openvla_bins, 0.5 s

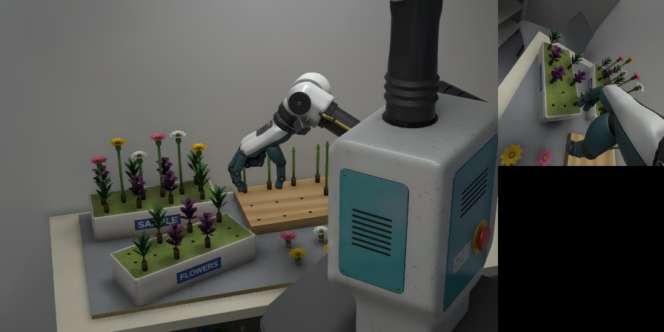R 22 37 1715, 3 89 46, -100 1 4, 62, tips 14 8 124, 24 86 125, 6 85 126, -10 41 66, -22 39 59. Base. Camera 989, -2 -89 -46

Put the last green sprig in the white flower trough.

203 104 179 127 85 106 165 128 128 128 128 128 128 128 128 128 128 128 128 128 128 128 128 128 128
